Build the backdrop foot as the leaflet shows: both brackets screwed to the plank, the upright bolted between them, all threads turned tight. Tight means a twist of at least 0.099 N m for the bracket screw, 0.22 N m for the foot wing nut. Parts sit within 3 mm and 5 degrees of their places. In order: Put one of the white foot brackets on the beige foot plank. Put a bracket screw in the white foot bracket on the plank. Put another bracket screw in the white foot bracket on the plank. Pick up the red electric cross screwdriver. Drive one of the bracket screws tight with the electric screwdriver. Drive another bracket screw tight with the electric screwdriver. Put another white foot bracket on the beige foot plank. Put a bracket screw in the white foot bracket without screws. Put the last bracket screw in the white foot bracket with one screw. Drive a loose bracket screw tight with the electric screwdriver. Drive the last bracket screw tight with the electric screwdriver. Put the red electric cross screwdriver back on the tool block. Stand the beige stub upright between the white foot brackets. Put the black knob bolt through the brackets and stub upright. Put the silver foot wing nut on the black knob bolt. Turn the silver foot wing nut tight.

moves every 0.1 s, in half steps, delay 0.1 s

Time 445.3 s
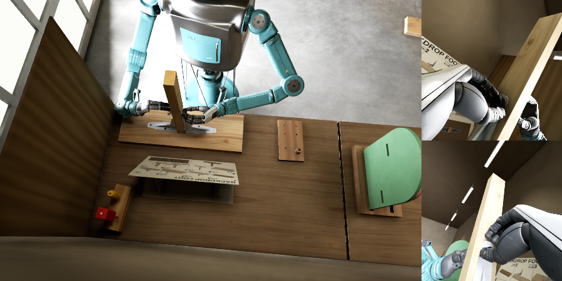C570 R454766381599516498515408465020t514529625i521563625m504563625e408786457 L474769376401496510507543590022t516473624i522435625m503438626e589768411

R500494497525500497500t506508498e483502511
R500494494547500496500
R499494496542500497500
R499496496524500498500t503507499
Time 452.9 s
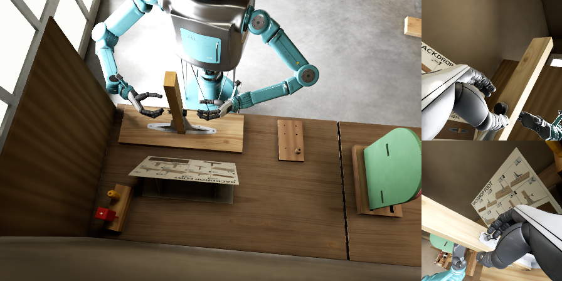C570 R445763386600496508509525404043t516519624i521576625m504577625e375767473 L491765382400497509507543590053t515487624i521419625m504419626e603759418

R499472581 L530480532
R500478562 L514490517
R502486541
R502492521
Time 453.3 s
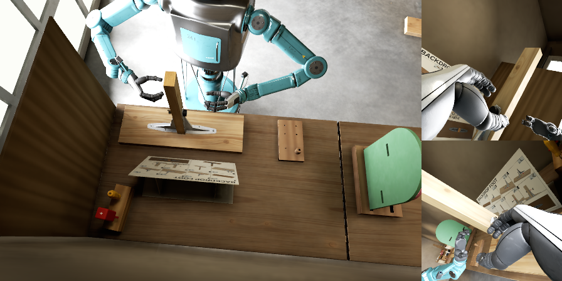C570 R445758402600496508509525404044t515517624i521576625m504577625e368763487 L497761389400497509507543590053t515487624i521420625m504419626e610753424

hold
hold
hold
hold
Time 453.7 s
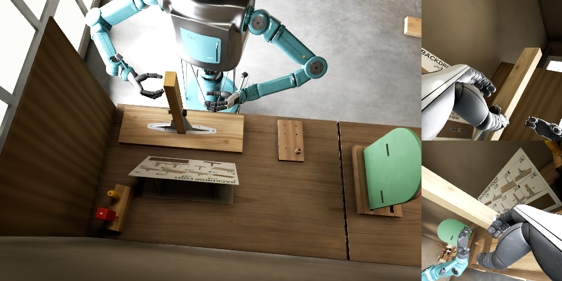C570 R445758403600496509510525404044t515517624i521576625m504577625e367762489 L497761389401496509507543590053t515487624i521420625m504419626e610753424

hold
hold
hold
hold
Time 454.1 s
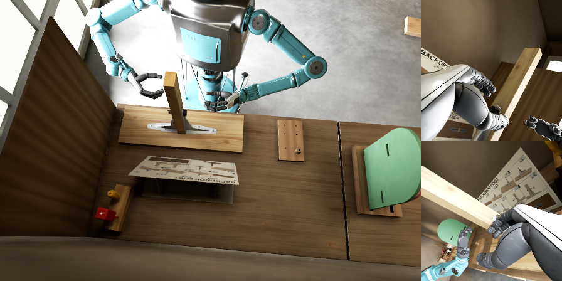C570 R445758403600496509510525404044t515517624i521576625m504577625e367762489 L497761389401496509507543590053t515487624i521420625m504419626e610753424

hold
hold
hold
hold
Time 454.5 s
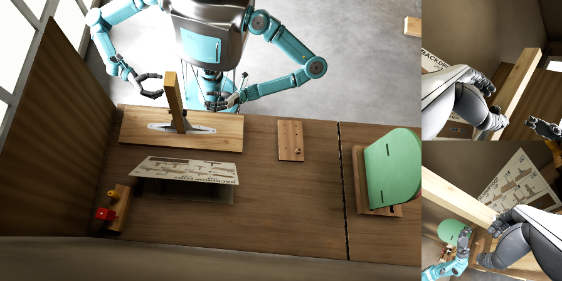C570 R445758403600496509510525404044t515517624i521576625m504577625e367762489 L497761389401496509507543590053t515487624i521420625m504419626e610753424

done
